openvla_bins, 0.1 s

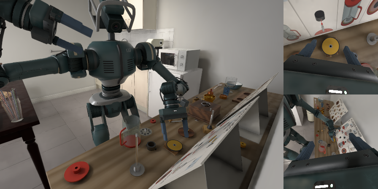R -178 -157 415, 81 29 52, 57 -14 -81, 110. L 147 177 593, 11 98 -14, -97 8 -21, 86. Base. Camera 446, 0 -93 -37

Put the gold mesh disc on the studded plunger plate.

128 128 128 128 128 128 255 127 129 128 128 128 128 199 128 128 128
